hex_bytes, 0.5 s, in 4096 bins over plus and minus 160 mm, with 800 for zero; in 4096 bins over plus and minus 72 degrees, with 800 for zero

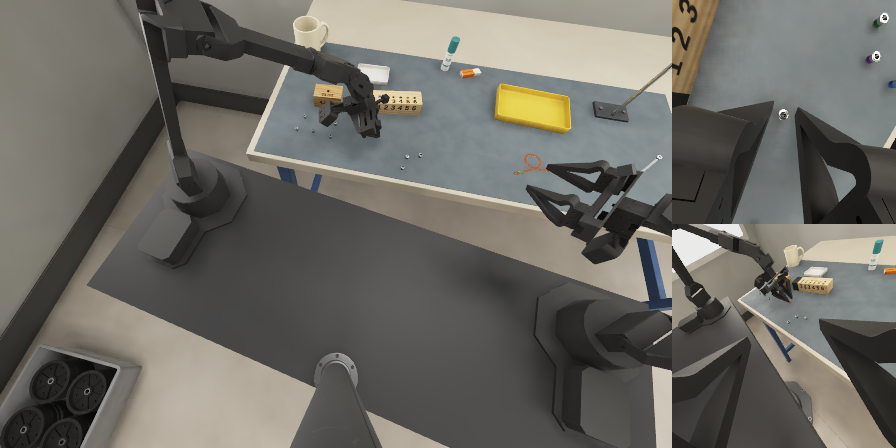R 358 413 260, -63 38 68, 75 6 66, 66. L 110 608 540, 41 91 2, 5 0 -100, 22. Camera 630, 0 92 40, 100 0 0

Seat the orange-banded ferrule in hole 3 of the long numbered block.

8008008008008008000007EB801822800800800FFF
